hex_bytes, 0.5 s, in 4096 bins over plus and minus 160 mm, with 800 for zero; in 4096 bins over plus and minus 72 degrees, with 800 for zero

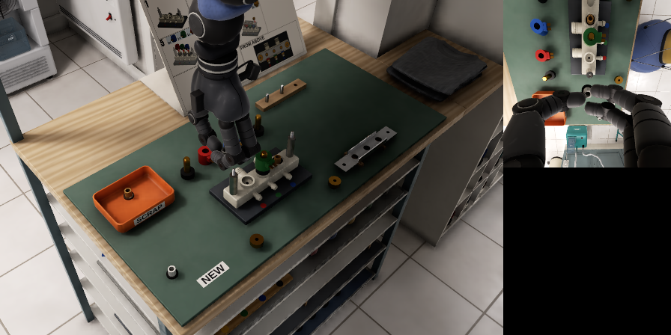R -31 627 632, 2 100 -3, 65 -3 -76, 2, tips 0 -14 159, 15 14 161, -15 7 158. Base. Camera 785, 3 72 69, 100 -4 0

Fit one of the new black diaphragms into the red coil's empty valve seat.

A448578B77FB813659FFF800800800800800800800800800800800800
